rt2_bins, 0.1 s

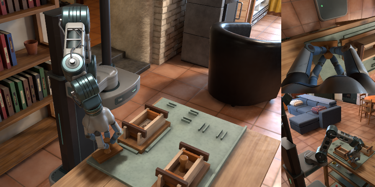R 367 -339 82, 6 27 -96, 84 51 19, 21, tips 0 -20 156, 20 0 156, 0 20 157, -20 0 157. Base. Camera 950 -983 803, -48 71 -51, 82 57 2

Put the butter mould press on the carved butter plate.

0 128 129 140 128 128 129 245 128 128 128 127 128 127 128 127 127 129 128 127 128 128 128
